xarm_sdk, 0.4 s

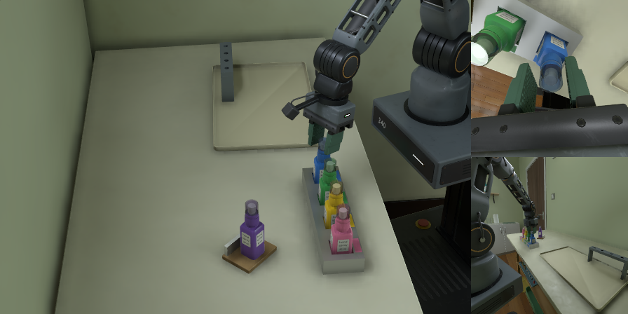R 448 154 130, 13 5 -99, 34 -94 0, 37. Base. Camera 1086 1373 1082, -27 -76 -58, -93 36 -3
arm.set_servo_cartesian([447.8, 154.5, 129.9, -180.0, -8.1, 19.7])
arm.set_gripper_position(332)
base.move(0.0, 0.0, 0.0)

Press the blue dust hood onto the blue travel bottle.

arm.set_servo_cartesian([442.8, 152.3, 162.1, -179.9, -8.1, 19.7])
arm.set_gripper_position(694)
